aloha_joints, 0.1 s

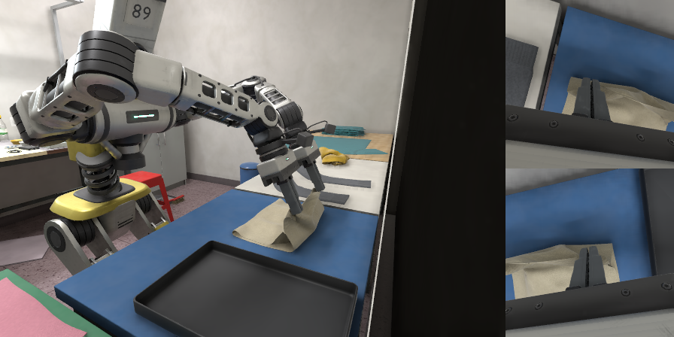R joints 110 13 -118 82 -92 62 -106, 568 -45 87, 42 -2 -91, -5 -100 0, 2. L joints 108 26 -116 85 -96 59 -120, 591 122 87, 45 -2 -89, -5 -100 0, 2. Torso joints 297. Base. Camera 692 -574 319, -38 89 -26, 92 39 0
[1.878, 0.459, -2.022, 1.489, -1.675, 1.022, -2.103, 0.01, 1.916, 0.226, -2.055, 1.439, -1.607, 1.079, -1.854, 0.01, 0.297, 0.000, 0.000, 0.000]

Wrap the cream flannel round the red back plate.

[1.919, 0.550, -2.031, 1.686, -1.681, 1.067, -2.018, 0.00, 1.958, 0.265, -2.047, 1.638, -1.613, 1.110, -1.714, 0.00, 0.297, 0.000, 0.000, 0.000]
